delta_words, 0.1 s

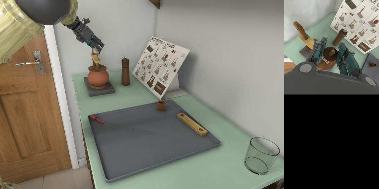R -254 242 1073, 45 71 55, 77 -1 -63, 38. Base. Camera 521, 1 46 89, 100 -3 0

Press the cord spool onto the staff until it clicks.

R left 1 down 22 close 38 B500500500
